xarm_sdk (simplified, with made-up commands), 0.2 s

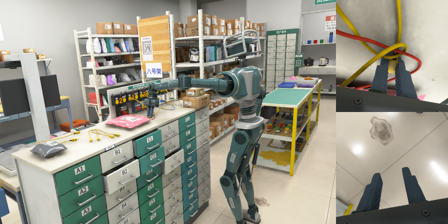R 93 -379 584, -1 -1 -100, 44 90 -1, 34. L 487 549 1062, -2 34 -94, -100 -2 1, 13. Base. Camera -747 1786 1515, 63 -74 -24, -77 -64 -6
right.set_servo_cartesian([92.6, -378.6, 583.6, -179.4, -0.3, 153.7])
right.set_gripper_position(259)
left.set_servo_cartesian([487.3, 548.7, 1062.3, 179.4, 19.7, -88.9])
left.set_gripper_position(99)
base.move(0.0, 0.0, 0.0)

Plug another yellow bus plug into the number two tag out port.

left.set_servo_cartesian([487.2, 548.8, 1062.1, 179.4, 19.7, -88.9])
left.set_gripper_position(3)
base.move(0.2, 0.0, 0.0)
